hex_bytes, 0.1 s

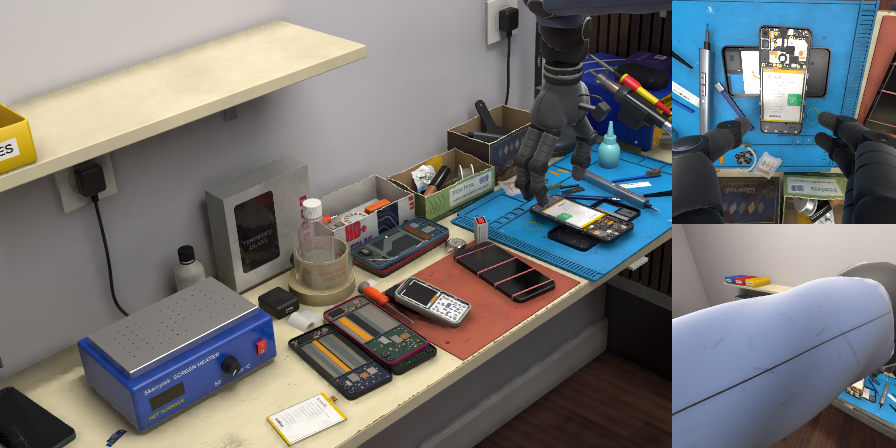R 312 729 1414, -1 100 -1, -77 -1 -63, 88, tips 0 -56 177, 15 54 178, -15 54 178. Camera 799, -4 48 87, 100 8 0

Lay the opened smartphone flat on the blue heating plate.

80280389D7FD8057F16D3800800800800800800800800800
